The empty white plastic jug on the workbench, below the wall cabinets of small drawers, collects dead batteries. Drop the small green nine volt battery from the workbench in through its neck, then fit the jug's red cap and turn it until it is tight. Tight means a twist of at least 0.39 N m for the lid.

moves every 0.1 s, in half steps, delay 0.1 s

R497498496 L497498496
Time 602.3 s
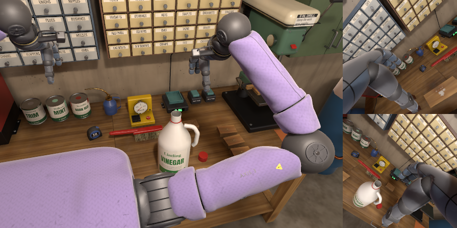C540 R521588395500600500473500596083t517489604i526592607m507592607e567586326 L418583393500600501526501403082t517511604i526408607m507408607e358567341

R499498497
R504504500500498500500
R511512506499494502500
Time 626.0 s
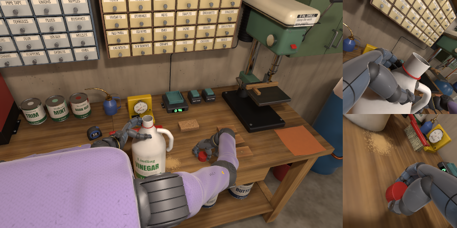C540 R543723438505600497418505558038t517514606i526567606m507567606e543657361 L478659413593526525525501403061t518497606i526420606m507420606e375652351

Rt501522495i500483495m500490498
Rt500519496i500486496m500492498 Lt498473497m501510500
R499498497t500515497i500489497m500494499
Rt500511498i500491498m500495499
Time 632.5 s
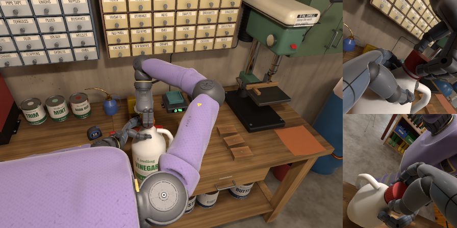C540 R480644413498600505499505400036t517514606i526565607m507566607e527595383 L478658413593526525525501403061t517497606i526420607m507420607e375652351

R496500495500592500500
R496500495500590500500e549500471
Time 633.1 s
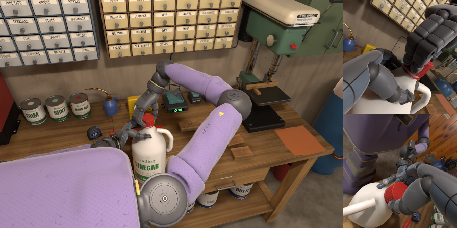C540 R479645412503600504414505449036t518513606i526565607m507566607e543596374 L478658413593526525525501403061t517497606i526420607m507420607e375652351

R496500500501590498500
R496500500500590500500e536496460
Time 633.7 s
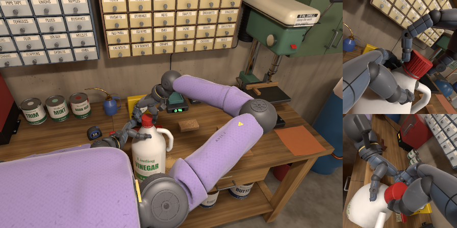C540 R478645413505600500408505540037t518513606i526565607m507565607e555595361 L478658413593526525525501403061t517497606i526420607m507420607e375652351

R497498501500568500500e502498496
R498498499500570500500e500510504
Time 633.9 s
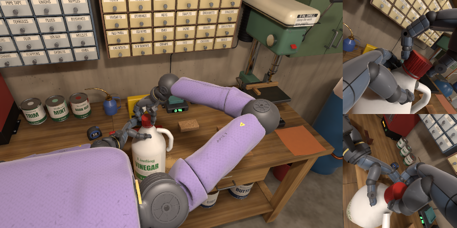C540 R478645413505600498421505562037t518513606i526565607m507565607e556594359 L478658413593525525526501403061t517496606i526420607m507420607e375652351

R498498499500572500500e495516513
R500498500500576500500t500533490m500488497e489516521
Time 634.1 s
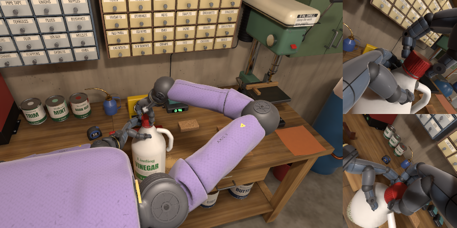C540 R478645413505600497440506580037t518513606i526565607m507565607e556595360 L478658413593525525525501403061t517496606i526420607m507420607e375652351

R499498502500584500500
R499498502500590500500
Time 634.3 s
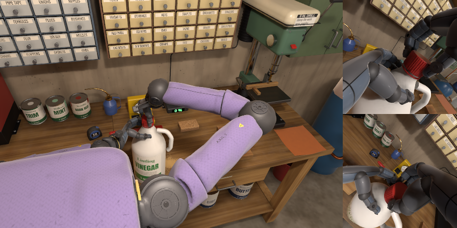C540 R479645413504600495465506594037t518513606i526565607m507565607e555596362 L478658413593526525525501403061t517496606i526420607m507420607e375652351

R497498501503590499500
R500498500501592498500
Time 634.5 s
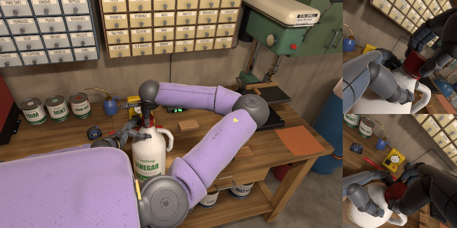C540 R479645414502600494498506600037t518513606i526565607m507565607e551594365 L478658413593525525526501403061t517496606i526420607m507420607e375652351

R501498498500592500500
R503498499500592500500
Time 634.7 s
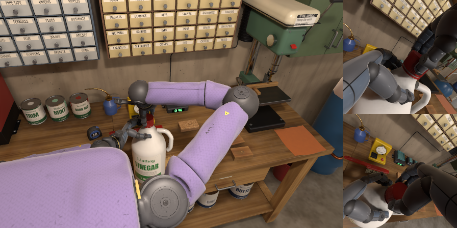C540 R479645414500600494531505595037t517513606i526565607m507565607e545591370 L478658413593525525525501403061t517496606i526420607m507420607e375652351

R501498498500588500500e434468531
R501498498500582500500
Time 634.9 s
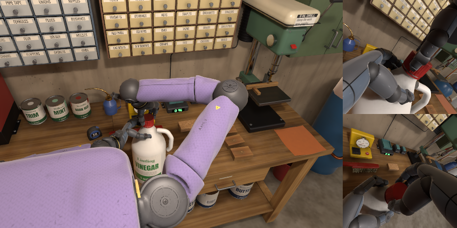C540 R479645414498600495561505579037t517513606i526565607m507565607e539589374 L478658413593525525525501403061t517496606i526420607m507420607e375652351

R502498496500572500500
R502498496500566500500e457492518
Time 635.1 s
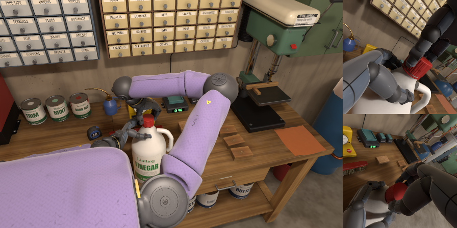C540 R479645414496600496581505559037t515513606i526565607m507565607e532586377 L478658413594525525525501403061t517496606i526420607m507420607e375652351

R502498496498566499500
R500498496498566499500
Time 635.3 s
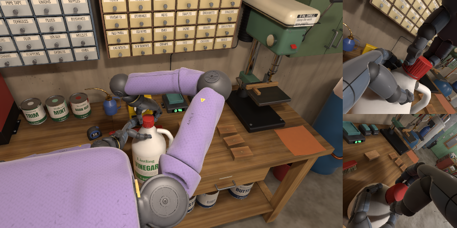C540 R479645414496600497592505538037t512512605i526565607m507566607e528585379 L478658413594525524525501403061t517497606i526420607m507420607e375652351

R500498496500566500500e461486509
R501498494500566500500t511534491
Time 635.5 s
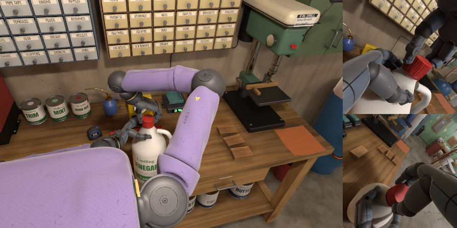C540 R480645414495600497599505515037t508512605i526566607m507566607e525585380 L478658413594525524524501403061t516497606i526420607m507420607e375652351

R500496496502564501500t513534491e473496509
R499496497500552500500t516534491
